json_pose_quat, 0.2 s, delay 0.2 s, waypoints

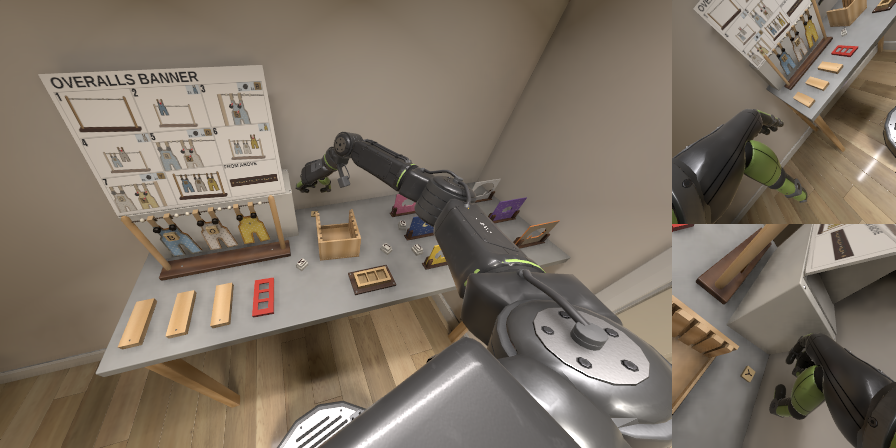R 677 -288 106, 31 -16 -94, 44 90 0, 21, tips 17 22 106, 17 72 108, 6 44 74, -10 40 66, -21 39 59. L 328 483 239, 0 -1 -100, -81 58 -1, 96, tips 15 12 123, 21 -106 124, 4 -106 125, -13 -107 122, -28 -104 102. Base. Head -30 44. Camera 94 -39 563, 62 -36 -70, -49 -87 0
{"right": {"position": [0.677, -0.288, 0.106], "rotation": [0.169, 0.224, 0.959, -0.041], "gripper": 0.021, "thumb": [0.017, 0.022, 0.106], "index": [0.017, 0.072, 0.108], "middle": [0.006, 0.044, 0.074], "ring": [-0.010, 0.040, 0.066], "little": [-0.021, 0.039, 0.059]}, "left": {"position": [0.328, 0.483, 0.239], "rotation": [0.000, 0.456, -0.890, 0.005], "gripper": 0.096, "thumb": [0.015, 0.012, 0.123], "index": [0.021, -0.106, 0.124], "middle": [0.004, -0.106, 0.125], "ring": [-0.013, -0.107, 0.122], "little": [-0.028, -0.104, 0.102]}, "base": [0.000, 0.000, 0.000], "head": [-0.517, 0.767]}

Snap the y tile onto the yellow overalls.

{"right": {"position": [0.684, -0.284, 0.053], "rotation": [0.164, 0.226, 0.959, -0.039]}, "left": {"position": [0.328, 0.484, 0.239]}, "head": [-0.508, 0.761]}
